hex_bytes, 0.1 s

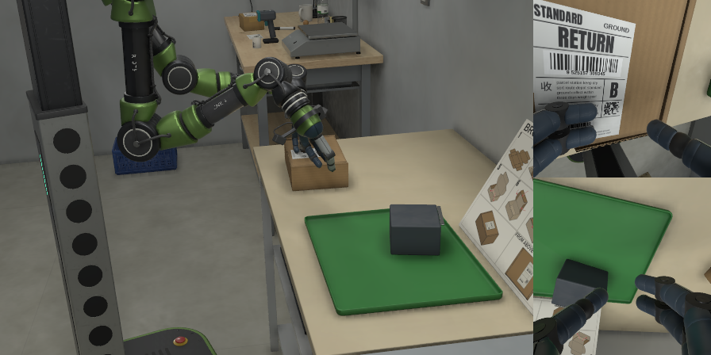R 106 567 1473, 37 91 16, -39 0 92, 27, tips 0 -23 145, 12 21 147, -12 21 147. L 65 679 1851, 2 91 -40, 6 -40 -91, 43, tips 0 30 129, 12 -30 131, -12 -30 130. Base. Camera 1589, -2 38 93, 100 5 0

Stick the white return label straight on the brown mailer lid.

800800800800800800C8F8008008008008008008008008007FF7F281A800800800A6C800800800800800800800800800800800800
